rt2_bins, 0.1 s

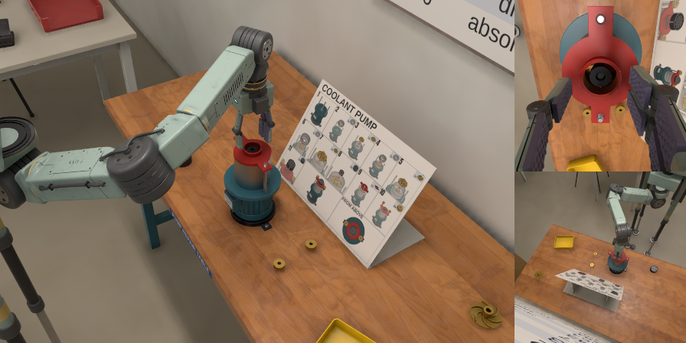R 752 -40 1005, 0 0 -100, 99 13 0, 58. Base. Camera 390 -959 1809, 28 68 -68, 93 -38 0

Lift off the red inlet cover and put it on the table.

0 128 128 122 128 128 128 132 128 128 128
